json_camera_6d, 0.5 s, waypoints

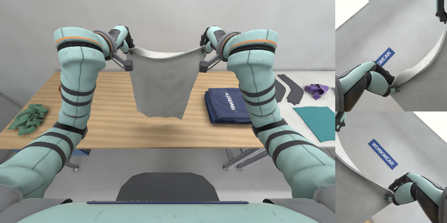R 122 -210 414, -9 -1 100, -12 -99 -3, 0, tips 14 37 104, 17 50 104, 2 45 107. L -123 -214 416, 12 -1 99, -15 99 3, 2, tips 13 -28 105, 19 -42 105, 3 -44 107. Base. Head 0 53. Camera 1528, 0 -60 -80
{"right": {"position": [0.122, -0.210, 0.414], "rotation": [-0.988, 0.126, -0.092, -0.124, -0.992, -0.026], "gripper": 0.000, "thumb": [0.014, 0.037, 0.104], "index": [0.017, 0.050, 0.104], "middle": [0.002, 0.045, 0.107]}, "left": {"position": [-0.123, -0.214, 0.416], "rotation": [0.982, 0.148, -0.118, -0.146, 0.989, 0.026], "gripper": 0.002, "thumb": [0.013, -0.028, 0.105], "index": [0.019, -0.042, 0.105], "middle": [0.003, -0.044, 0.107]}, "base": [0.000, 0.000, 0.000], "head": [0.000, 0.920]}

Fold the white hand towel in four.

{"right": {"position": [0.125, -0.162, 0.402], "rotation": [-0.985, 0.140, -0.106, -0.150, -0.983, 0.104], "gripper": 0.001, "thumb": [0.014, 0.048, 0.099], "index": [0.017, 0.046, 0.103], "middle": [0.004, 0.038, 0.103]}, "left": {"position": [-0.127, -0.161, 0.401], "rotation": [0.985, 0.139, -0.103, -0.149, 0.984, -0.098], "gripper": 0.000, "thumb": [0.014, -0.047, 0.099], "index": [0.017, -0.031, 0.100], "middle": [0.004, -0.036, 0.103]}, "base": [0.000, 0.000, 0.000], "head": [0.000, 0.920]}
